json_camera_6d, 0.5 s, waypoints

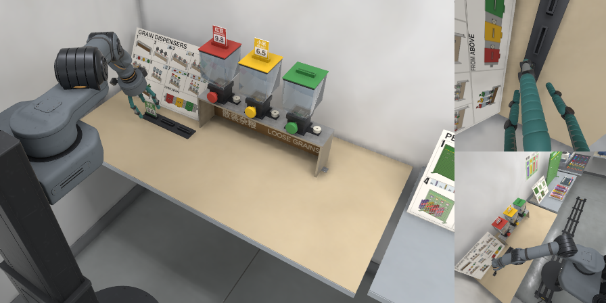R -340 -188 1787, 19 50 85, 46 72 -52, 80. Base. Camera 1164, -1 -72 -69
{"arm": {"position": [-0.340, -0.188, 1.787], "rotation": [0.870, -0.485, 0.093, 0.456, 0.719, -0.524], "gripper": 0.080}, "base": [0.000, 0.000, 0.000]}

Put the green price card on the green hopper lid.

{"arm": {"position": [-0.340, -0.176, 1.798], "rotation": [0.869, -0.487, 0.091, 0.459, 0.721, -0.520], "gripper": 0.080}, "base": [0.000, 0.000, 0.000]}
